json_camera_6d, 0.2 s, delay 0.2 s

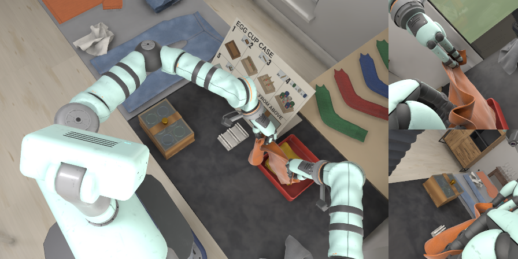R 291 136 986, 2 39 92, -76 -59 27, 0, tips 11 34 106, 17 40 105, 3 42 106. L 208 30 1027, 4 45 89, -86 -44 26, 0, tips 13 -37 102, 19 -49 105, 4 -50 105. Base. Camera 1228, 0 -43 -90
{"right": {"position": [0.291, 0.136, 0.986], "rotation": [-0.649, 0.706, -0.284, -0.760, -0.591, 0.268], "gripper": 0.000, "thumb": [0.011, 0.034, 0.106], "index": [0.017, 0.040, 0.105], "middle": [0.003, 0.042, 0.106]}, "left": {"position": [0.208, 0.030, 1.027], "rotation": [-0.512, 0.775, -0.370, -0.858, -0.443, 0.259], "gripper": 0.000, "thumb": [0.013, -0.037, 0.102], "index": [0.019, -0.049, 0.105], "middle": [0.004, -0.050, 0.105]}, "base": [0.000, 0.000, 0.000]}

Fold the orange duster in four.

{"right": {"position": [0.293, 0.134, 0.979], "rotation": [-0.623, 0.708, -0.332, -0.782, -0.574, 0.242], "gripper": 0.000, "thumb": [0.015, 0.057, 0.097], "index": [0.016, 0.027, 0.099], "middle": [0.004, 0.034, 0.102]}, "left": {"position": [0.210, 0.032, 1.027], "rotation": [-0.523, 0.769, -0.369, -0.852, -0.453, 0.263], "gripper": 0.000, "thumb": [0.014, -0.047, 0.098], "index": [0.017, -0.041, 0.101], "middle": [0.004, -0.047, 0.103]}, "base": [0.000, 0.000, 0.000]}
